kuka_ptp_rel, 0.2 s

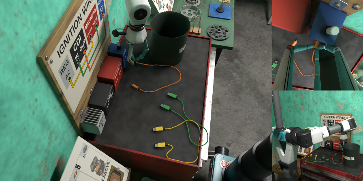R joints 98 28 -117 62 -77 71 -52, 678 -173 66, 8 -4 -100, -13 -99 3, 6, tips 0 -20 199, 4 1 200, -4 0 199. Torso joints 489. Camera 457 484 857, 17 -53 -83, -96 -29 -1

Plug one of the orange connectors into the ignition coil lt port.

PTP_REL {A1 -0.28, A2 -0.45, A3 0.15, A4 -1.21, A5 0.23, A6 0.18, A7 -0.73}
GRIP(12.7)
